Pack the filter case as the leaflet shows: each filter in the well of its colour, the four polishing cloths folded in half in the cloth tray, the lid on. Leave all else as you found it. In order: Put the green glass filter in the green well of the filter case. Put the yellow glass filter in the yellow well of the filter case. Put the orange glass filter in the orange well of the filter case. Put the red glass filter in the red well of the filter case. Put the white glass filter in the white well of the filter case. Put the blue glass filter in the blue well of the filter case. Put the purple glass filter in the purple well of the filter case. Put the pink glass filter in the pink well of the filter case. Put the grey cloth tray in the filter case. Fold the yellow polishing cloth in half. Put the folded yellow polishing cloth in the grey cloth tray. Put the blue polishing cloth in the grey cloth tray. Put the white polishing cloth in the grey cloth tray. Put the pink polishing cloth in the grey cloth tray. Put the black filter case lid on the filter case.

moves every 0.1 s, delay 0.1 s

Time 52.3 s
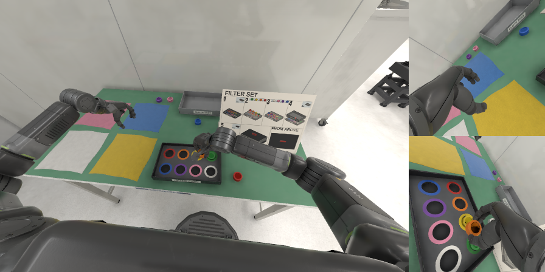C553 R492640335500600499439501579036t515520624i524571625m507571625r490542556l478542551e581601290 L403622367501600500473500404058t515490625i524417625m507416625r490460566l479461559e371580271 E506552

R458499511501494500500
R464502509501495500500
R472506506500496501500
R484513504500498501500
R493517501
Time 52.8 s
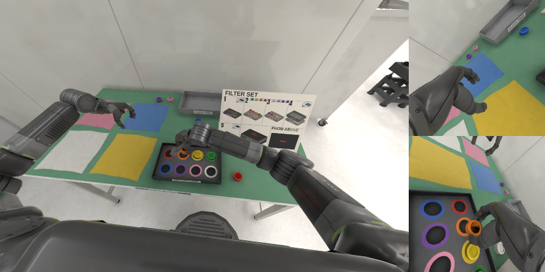C553 R473640339501600500432501573036t516520624i524571625m507571625r490542556l478542551e564600296 L403622367501600500473500404058t515490625i524417625m507416625r490460566l479461559e371580271 E506552

R499516500
R500513499
R500506499
hold
hold
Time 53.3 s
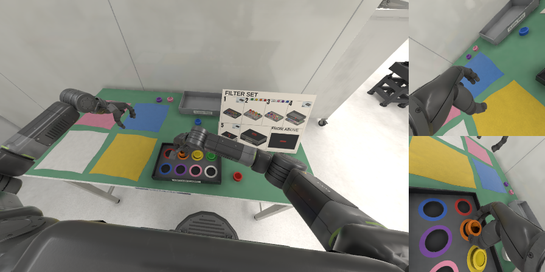C553 R470648340500600500431500572036t516520624i524571625m507571625r490542556l478542551e561603294 L403622367501600500473500404058t515490625i524417625m507416625r490460566l479461559e371580271 E506552

hold
hold
hold
R502499499
R502498498
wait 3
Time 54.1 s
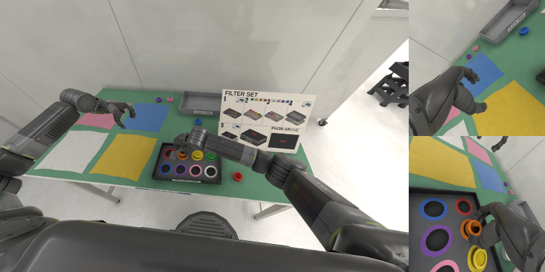C553 R470648340500600500431500572036t516520624i524571625m507571625r490542556l478542551e561603294 L403622367501600500473500404058t515490625i524417625m507416625r490460566l479461559e371580271 E506552

R501501499
R501503499
R501504499
R500504499e499499502
R500504499
R501503499
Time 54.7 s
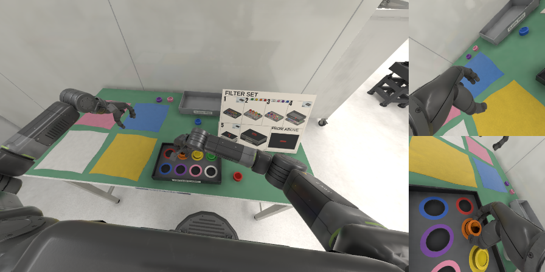C553 R470650340500600500431500572036t516520624i524571625m507571625r490542556l478542551e561603294 L403622367501600500473500404058t515490625i524417625m507416625r490460566l479461559e371580271 E506552

hold
hold
R501499499
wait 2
Rt500508499i499496499m500496499
Rt499500500i500499500m500499500
Rt500499500i500501500m500501500
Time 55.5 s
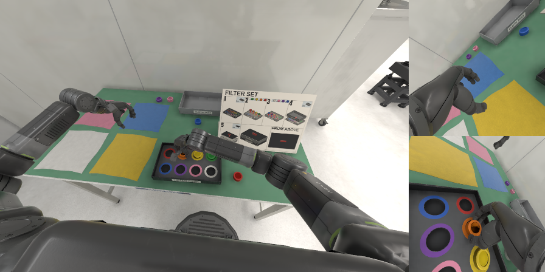C553 R470651340500600500431500572036t515520624i524571625m507571625r490542556l478542551e561603294 L403622367501600500473500404058t515490625i524417625m507416625r490460566l479461559e371580271 E506552

Rt500499500i500502500m500502500
Rt500499500i500502500m500502500
Rt500498500i500503500m500503500
Rt500497500i500503500m500503500
Rt500499500i500503500m500504500r500500503l500499501
Rr500499504l501497503
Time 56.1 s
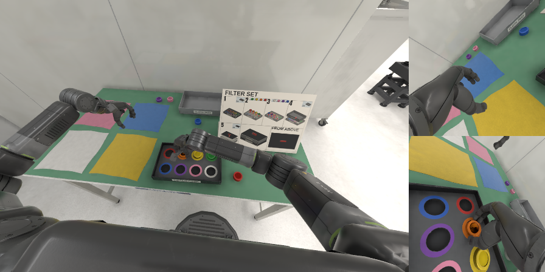C553 R470651340500600500431500572044t515516624i524575625m507575626r490542556l478542551e561603294 L403622367501600500473500404058t515490625i524417625m507416625r490460566l479461559e371580271 E506552

Rr500500505l501498505
Rr500500504l500499503
Rr500500504l500500502
Rr500500502l500500502
Rr500500502
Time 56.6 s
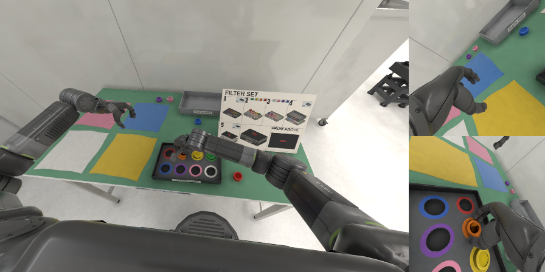C553 R470651340500600500431500572046t515516624i524577625m507578626r490542563l478539556e561603294 L403622367501600500473500404058t515490625i524417625m507416625r490460566l479461559e371580271 E506552

Ri500501500l501500502
Rr500499501
R501495499r500499501l500500502
R501490499r500499501l500500501
R501483500r500499501
R502478499t500497500i500503500m500502500
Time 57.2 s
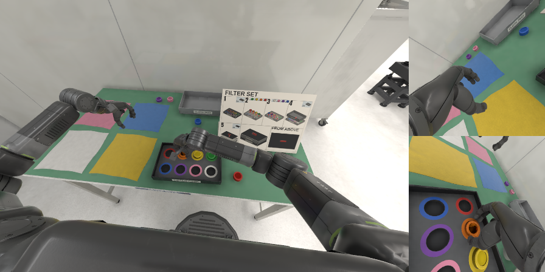C553 R470649340500600500431500572046t515516624i524577625m507578626r490541565l479539559e561603294 L403622367501600500473500404058t515490625i524417625m507416625r490460566l479461559e371580271 E506552

R507474496500501500500t500494500i500506500m500506500
R516474492500502500500
R529482487500505500500
R538492483500507500500
R543498480500508500500
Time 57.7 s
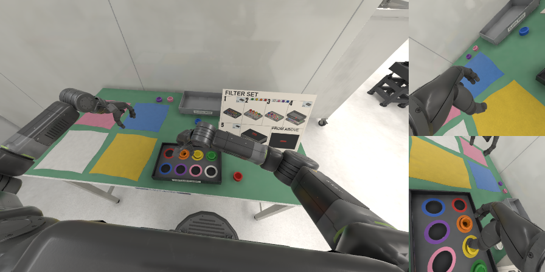C553 R478638337500600500435500576058t515511624i524583625m507583626r490540566l479539559e568600295 L403622367501600500473500404058t515490625i524417625m507416625r490460566l479461559e371580271 E506552

R544499480500508500500e538503483
R545499480500508499500
R544500480499508499500
R544500480499508500500
R544500479500508500500
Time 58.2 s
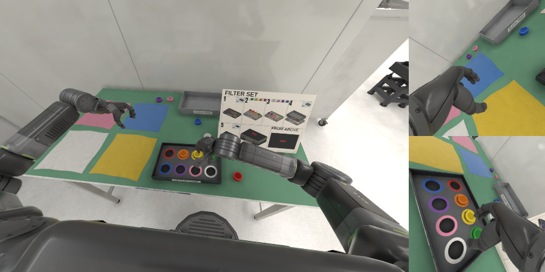C553 R499638327500600500446500584058t515510624i524583625m507583626r490540566l479539559e586603286 L403622367501600500473500404058t515490625i524417625m507416625r490460566l479461559e371580271 E506552

R545499480500508500500
R544499480500508499500
R544500480500508500500e535490471
R544500480500508500500e535487470
R544501481500508500500e534485467
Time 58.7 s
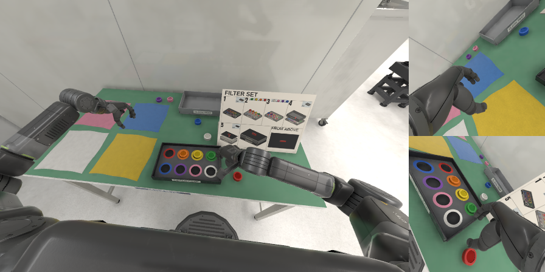C553 R521638317500600501458499591058t515510624i524583625m507583626r490540566l479539559e605601271 L403622367501600500473500404058t515490625i524417625m507416625r490460566l479461559e371580271 E506552

R541504482499508499500e529486467
R529513487499506500500e519491473
R516522492e509499482
R506524497500501500500
R502520499
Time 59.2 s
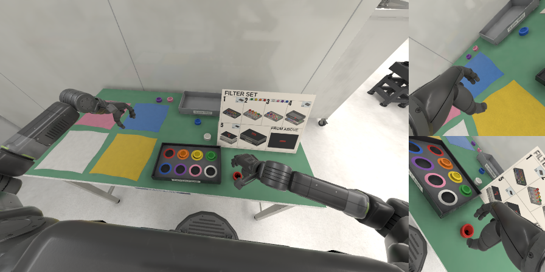C553 R535645311500600500467500594058t515510624i524583625m507583626r490540566l479539559e617596257 L402622367501600500473500404058t515490625i524417625m507416625r490460566l479461559e371580271 E506552

R501517501
R501517500
R501514500
R500511499
R500506500
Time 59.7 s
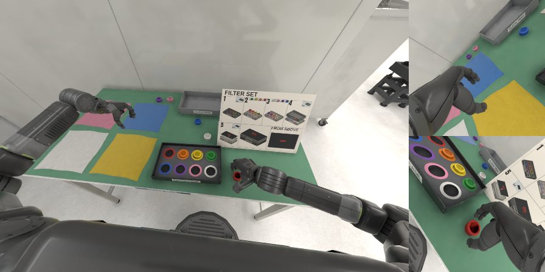C553 R536653311500600500467500595058t515510624i524583625m507583626r490540566l479539559e616599255 L402621367501600500473500404058t515490625i524417625m507416625r490460566l479461559e371580271 E506552

hold
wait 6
Rt500506500i500495500m500495500
hold
Rt500506500i500495500m500494500
Rt500504500i500495500m500494500
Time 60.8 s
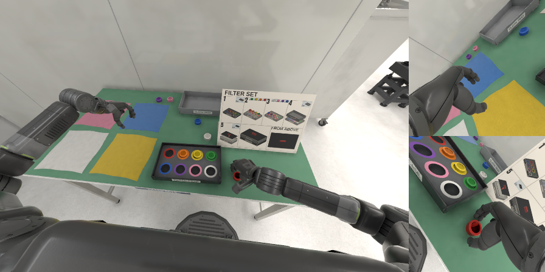C553 R536654311500600500467500595050t515515624i524579625m507580626r490540566l479539559e616599254 L402622367501600500473500404058t515490625i524417625m507416625r490460566l479461559e371580271 E506552

Rt500504500i500495500m500494500
Rt500504500i500495500m500494500
Rt500504500i500495500m500494500
Rt500499500i500495500m500499499
R501500500i500495500
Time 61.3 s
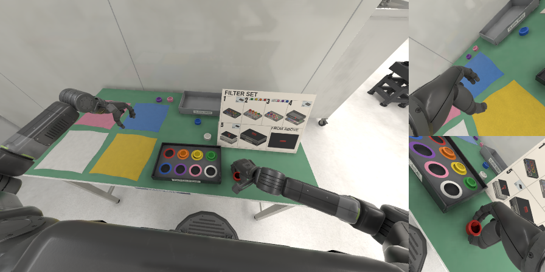C553 R536654311500600500467500595039t515519625i524573625m507572626r490540566l479539559e616599254 L402622367501600500473500404058t515490625i524417625m507416625r490460566l479461559e371580271 E506552

Rt500505499i499499500m500496499
Rt501513498i499498499m499494499r500500498l500500498
Rt501514498m499494499r500500497l501500497
Rt501512498i499496499r500500497
Rt500511498m500494498r500500497l501501497
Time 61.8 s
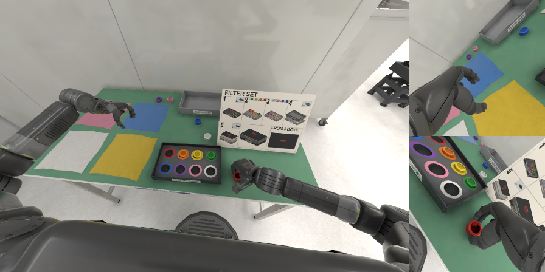C553 R536654311500600500467500595036t515520624i524571625m506571625r490540564l479539558e616599254 L402622367501600500473500404058t515490625i524417625m507416625r490460566l479461559e371580271 E506552

Rr500500497
Rt500511498i500495499r500500497l500500498
Rt500512498r500500497l500500498
R501499500m500493498l500500498
R501495500t500513498r500501498l500501498
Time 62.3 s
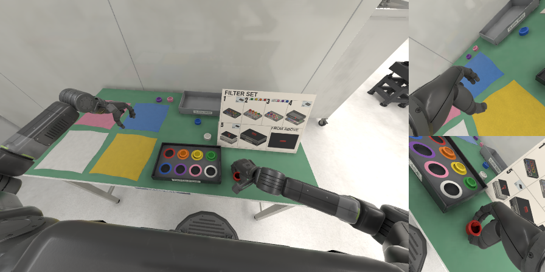C553 R536654311500600500467500595036t516520624i524571625m506570625r490540560l479540554e616599254 L402622367501600500473500404058t515490625i524417625m507416625r490460566l479461559e371580271 E506552

R501489500i499495499r500501498
R500479500l500501499
R499472500r499501499l500501499
R494469502500499500500t500514497
R487472505500498500500i499494499m500492498r500501499l500501499
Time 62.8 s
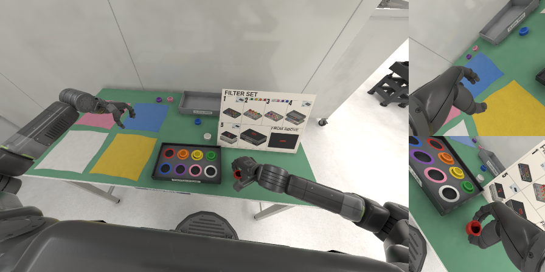C553 R535647311500600500467500595036t515520624i524571625m506570625r490541557l478541552e616598256 L402621367501600500473500404058t515490625i524417625m507416625r490460566l479461559e371580271 E506552

R474481510500496500500t500515497r500502499e481506529
R462491514500495500500e471512535
R455497516500494500500
R454499516500494500500
R454499516500494500500
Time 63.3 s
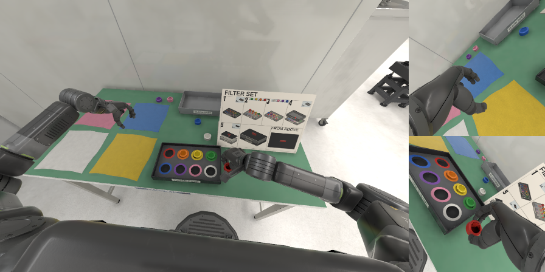C553 R521639316500600500461500592035t515520624i523571625m506571626r490543556l478542551e606601269 L402622367500600500473500404058t515490625i524417625m507416625r490460566l479461559e371580271 E506552

R454499516500494500500
R455499516500494500500
R455499516500494501500e460502525
R454499516501494501500e460499524
R454499516501494501500
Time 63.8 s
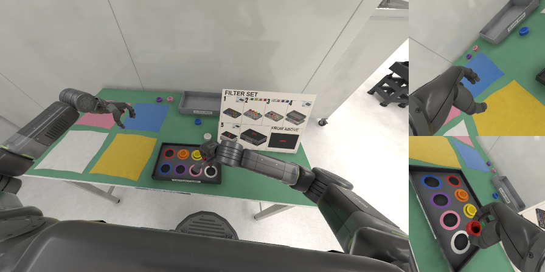C553 R500639324501600499452501588035t515520624i523571625m506571626r490543556l478542551e586605283 L403622367500600500473500404058t515490625i524417625m507416625r490460566l479461559e371580271 E506552

R454499515501494500500
R455498516500494500500
R455498516500494500500
R454498516501494501500
R454498515501494501500t499514497i500494499m500491497e458488513
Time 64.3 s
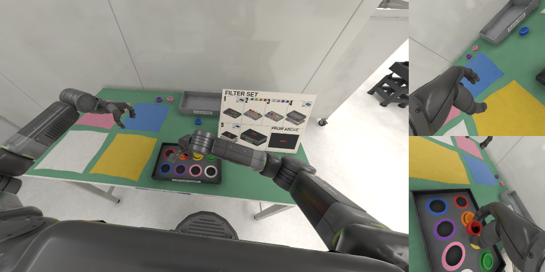C553 R475639333501600499443501582035t515520624i523571625m506571626r490543556l478542551e565604293 L403622367501600500473500404058t515490625i524417625m507416625r490460566l479461559e371580271 E506552

R456499514501494501500e462477518
R462502513501495501500e468470519
R470506511500496501500e473471516
R482512507e482481509
R492517503500499500500e489495502
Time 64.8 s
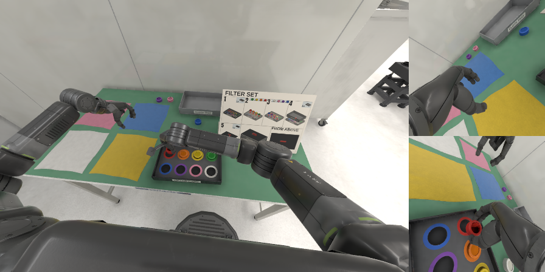C553 R454641340500600500435500576035t514520624i524570625m506571625r490543556l478542551e547593301 L403622367501600500473500404058t515490625i524417625m507416625r490460566l479461559e372580271 E506552

R498517500e494503498
R500513499
R501506499
hold
Rt501514497
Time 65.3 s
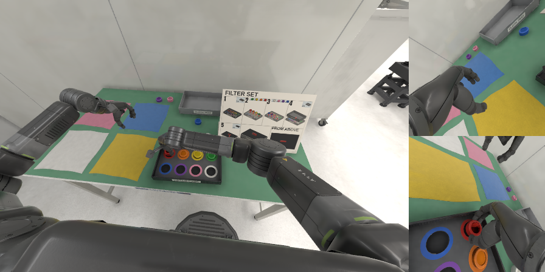C553 R452648341501600500434501575035t514520624i524570625m506571625r490543556l478542551e544593301 L403622367501600500473500404058t515490625i524417625m507416625r490460566l479461559e371580271 E506552

hold
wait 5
R501501498t502515498
R501504498
R501505498
R501504499
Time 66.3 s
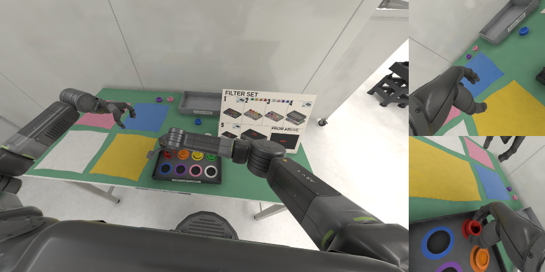C553 R452649341500600500434501576035t515520625i524570625m506571625r490543556l478542551e544593300 L403622367501600500473500404058t515490625i524417625m507416625r490460566l479461559e371580271 E506552

R501502499
hold
hold
hold
Rt500507499i499497500m500495499
Rt500500499i500499500m500499500
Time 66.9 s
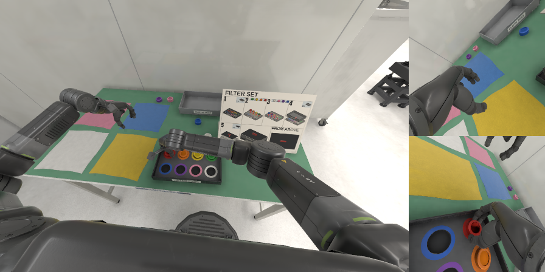C553 R452651341500600500434501575035t515520625i524571625m506571625r490543556l478542551e544594300 L403622367501600500473500404058t515490625i524417625m507416625r490460566l479461559e371580271 E506552

Rt500499500i500501500m500501500
Rt500499500i500502500m500502500
Rt500499500i500503500m500502500
Rt500498500i500503500m500503500
Ri500503500m500504500r500499501l500500501
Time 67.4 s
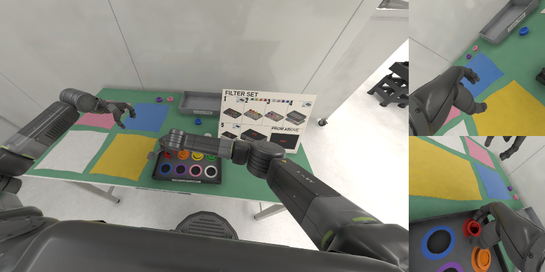C553 R452651341500600500434501575041t515518625i524573626m507573626r490543556l478542551e544594300 L403622367501600500473500404058t515490625i524417625m507416625r490460566l479461559e371580271 E506552

Rt500499500m500503500r500498504l500498504
Rr500499503l500499503
Rt500501500r500499506l500499504
Rl500500503
Rr500500504l500500503
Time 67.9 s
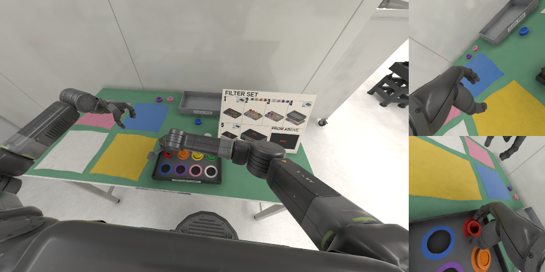C553 R452651341500600500434501575045t515517625i524576626m507577626r490541562l478540555e544594300 L403622367501600500473500404058t515490625i524417625m507416625r490460566l479461559e371580271 E506552

Rr500500502l501498503
Rr500500502l501499503
Rl501499502
R501498499r500499501
R501494499
R501489499
R501482499
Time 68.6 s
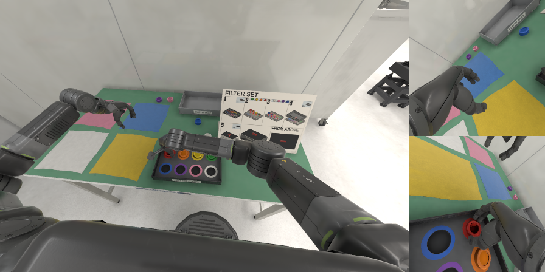C553 R452650341500600500434501575044t515517625i524576626m507577626r490540566l479539560e544594300 L403622367501600500473500404058t515490625i524417625m507416625r490460566l479461559e371580271 E506552

R502477499t500498500i500502500m500502500
R505470498t500493500i500508500m500507500
R511468496500501500500e512484509
R524472493500503500500e524483510
R537481490500505500500e536490506
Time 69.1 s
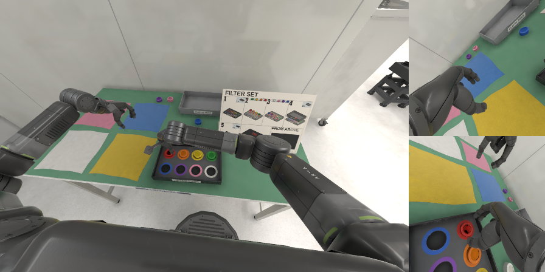C553 R454638340500600500435500576055t515512625i524582626m507582626r490540566l479539560e547589303 L403622367501600500473500404058t515490625i524417625m507416625r490460566l479461559e371580271 E506552

R546488488500505500500e543498500
R548491487500505500500e544501496
R549492487500505500500e543500493
R547492487499506500500e541499492
R547491487499506500500
